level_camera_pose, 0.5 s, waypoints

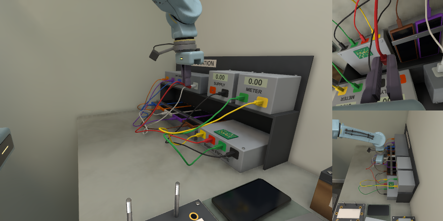R 62 65 544, 9 100 3, -32 -1 95, 9. Base. Camera 275, 1 28 96, 100 -2 0
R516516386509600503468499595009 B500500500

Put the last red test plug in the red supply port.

R524521392540590519458500591000
